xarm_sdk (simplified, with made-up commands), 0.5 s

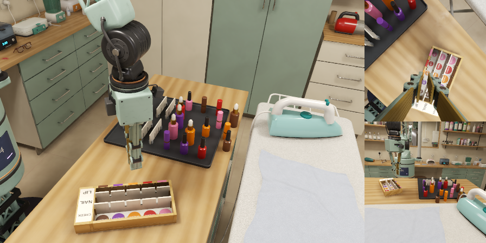R 661 -2 141, 0 -1 -100, 62 -78 1, 14. Camera 956 -569 729, -22 78 -58, 95 30 4
arm.set_servo_cartesian([660.5, -2.3, 141.4, 179.5, 0.0, 38.7])
arm.set_gripper_position(68)

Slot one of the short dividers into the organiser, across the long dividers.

arm.set_servo_cartesian([639.6, 115.8, 141.6, 180.1, 0.1, 60.2])
arm.set_gripper_position(87)
